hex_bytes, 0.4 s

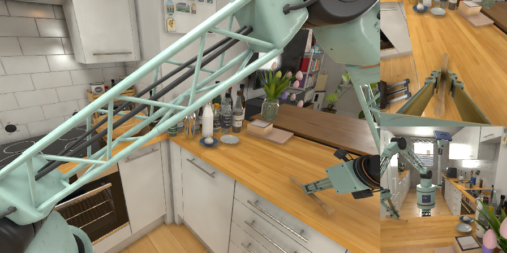R 466 522 578, -13 78 61, 98 -1 22, 16. Camera 1493, -1 40 92, 100 1 0

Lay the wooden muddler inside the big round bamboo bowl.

BB552F7B78188047EEFFF
